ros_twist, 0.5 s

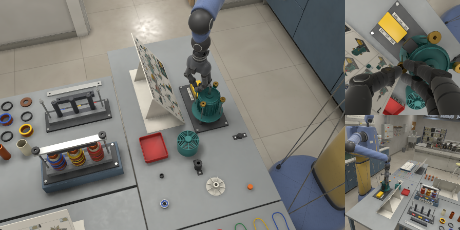R 677 -391 202, 0 1 -100, -67 74 1, 0, tips 0 -12 175, 15 10 178, -15 7 177. Base. Camera 1033 484 1357, -15 -54 -83, -96 27 0

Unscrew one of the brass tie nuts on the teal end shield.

twist: {linear: {x: 0.000, y: 0.001, z: 0.000}, angular: {x: 0.01, y: 0.00, z: 1.80}}
gripper: {position: 0.000}
thumb: {thumb_x: 0.000, thumb_y: 0.000, thumb_z: 0.000}
index: {index_x: 0.000, index_y: 0.000, index_z: 0.000}
middle: {middle_x: 0.000, middle_y: 0.000, middle_z: 0.000}
cmd_vel: {linear: {x: 0.000, y: 0.000}, angular: {z: 0.000}}
